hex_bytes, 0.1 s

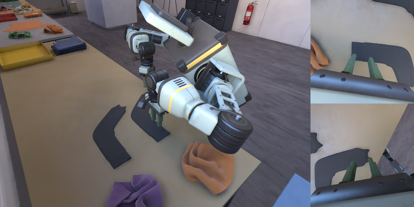R -47 545 892, -2 100 -2, 34 3 94, 36. L 7 544 575, 0 100 -2, -55 2 83, 36. Base. Camera 626, 0 61 79, 100 0 0

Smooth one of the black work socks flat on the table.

7FA8068047E47FF7F5ABC8037FC8048097E97E0AB9800800800
